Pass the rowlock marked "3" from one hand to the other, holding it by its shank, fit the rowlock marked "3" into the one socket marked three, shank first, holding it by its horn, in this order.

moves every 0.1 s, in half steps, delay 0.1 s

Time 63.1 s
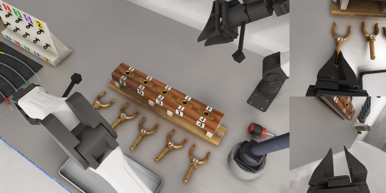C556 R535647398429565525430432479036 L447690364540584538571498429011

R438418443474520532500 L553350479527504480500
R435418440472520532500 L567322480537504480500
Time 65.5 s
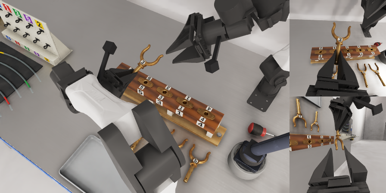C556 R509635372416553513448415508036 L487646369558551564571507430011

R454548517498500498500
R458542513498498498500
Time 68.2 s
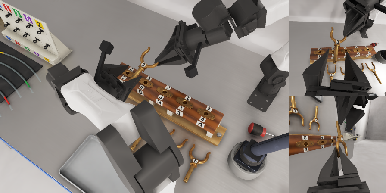C556 R501645376418556513444417506010 L485643366560549563570506429050

R490490500586440491500 L448486443477498517500
R486476501598430493500 L463474448478496523500
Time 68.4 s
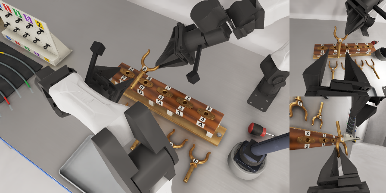C556 R502648376420558513440420490010 L480641362557553563572506430050

R484464501607424493500 L478474460482496522500
R485466499611420494500 L490480469485498517500
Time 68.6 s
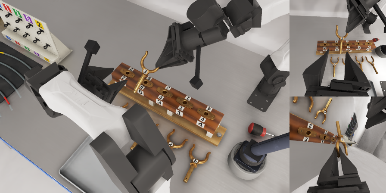C556 R502648376420559513441427465010 L477639359554558562572507431050

R488472500611422492500 L497482476489498516500
R490480500606426491500 L498480482495500513500
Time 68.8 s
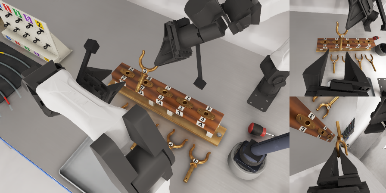C556 R501646376419557513448440440010 L476639358552561560573505431050

R496464503597434495500
R503428504582444502500
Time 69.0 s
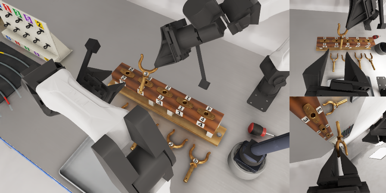C556 R501647375419557511459457420010 L476639357551563558572505431050

R514408497564448506500 L498480490
R526412489547450501500
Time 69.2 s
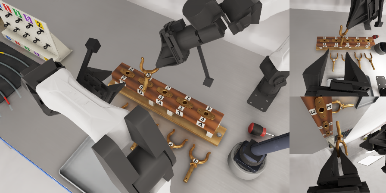C556 R502645375419558510470474408010 L476639357551563558572505431050

R540426484534452495500
R551440480527452491500
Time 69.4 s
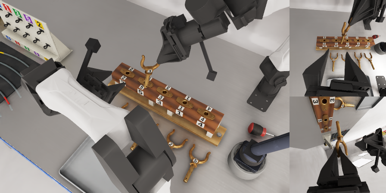C556 R503640375418557508479484404010 L476639357551563558572504431050

R553446477520456490500
R542444477516462497500
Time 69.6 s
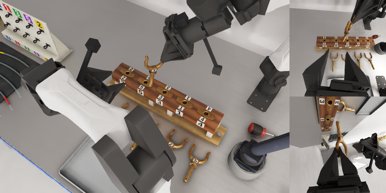C556 R506639374421561505487491401010 L476639357551563558572504431050

R527452480509470504500
R513472483
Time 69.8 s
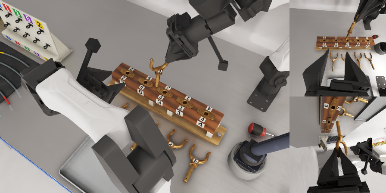C556 R509639373423564501495495400010 L476639357551563558572504431050

R503488485
R500494488
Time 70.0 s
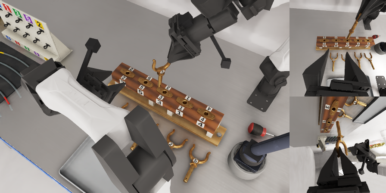C556 R510638373423564499498497400010 L476639357551563558572504431050

R498498488
R494488489498492513500
